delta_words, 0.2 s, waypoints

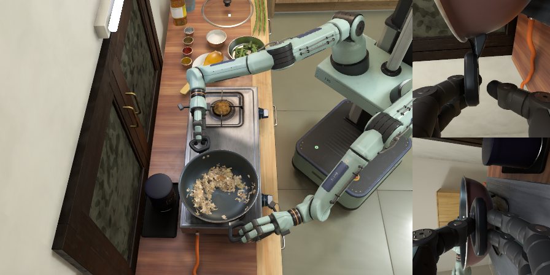R -117 1375 865, 1 24 -97, 0 97 24, 11, tips 0 -18 177, 15 16 178, -15 16 178. L 45 1377 456, -93 2 -36, 2 100 0, 12, tips 0 20 174, 15 -8 174, -15 -21 178. Camera 2325, -5 84 53, 100 6 0

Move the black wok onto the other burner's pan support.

R up 1 tipaway 0 open 1t500500499i500501500m500501500 L up 1 near 1 tipaway 0 open 38t500519503i500471505m500484500
